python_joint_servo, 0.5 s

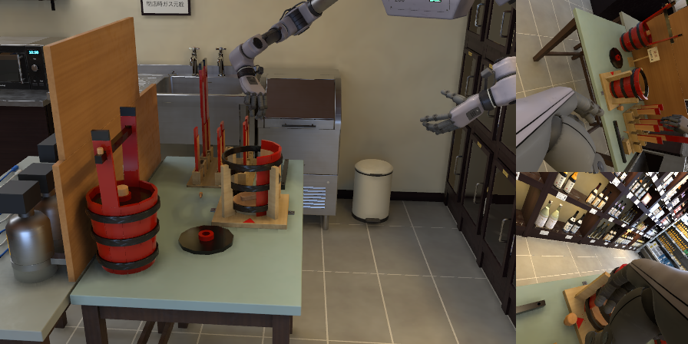R joints -13 56 97 92 -60 -77, 378 -449 261, 12 1 -99, 38 92 5, 33, tips 15 23 124, 23 71 125, 5 70 125, -11 40 66, -27 38 59. L joints -28 40 128 90 -60 55, 278 162 363, -30 -95 -8, -72 17 67, 96, tips 15 12 123, 26 -105 124, 5 -106 125, -16 -106 122, -40 -102 103. Torso joints 786. Base. Camera 1922 710 795, -75 -56 -37, -60 80 0
right.servo_j([-0.228, 0.976, 1.694, 1.605, -1.052, -1.341])
right.gripper.move(0.033)
right.move_thumb(0.015, 0.023, 0.124)
right.move_index(0.023, 0.071, 0.125)
right.move_middle(0.005, 0.070, 0.125)
right.move_ring(-0.011, 0.040, 0.066)
right.move_little(-0.027, 0.038, 0.059)
left.servo_j([-0.487, 0.696, 2.232, 1.566, -1.048, 0.959])
left.gripper.move(0.096)
left.move_thumb(0.015, 0.012, 0.123)
left.move_index(0.026, -0.105, 0.124)
left.move_middle(0.005, -0.106, 0.125)
left.move_ring(-0.016, -0.106, 0.122)
left.move_little(-0.040, -0.102, 0.103)
torso.move(0.786)
base.move(0.000, 0.000, 0.000)

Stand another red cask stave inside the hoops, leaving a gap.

right.servo_j([-0.005, 0.931, 1.346, 1.581, -1.661, -1.979])
right.move_ring(-0.011, 0.040, 0.065)
right.move_little(-0.027, 0.038, 0.058)
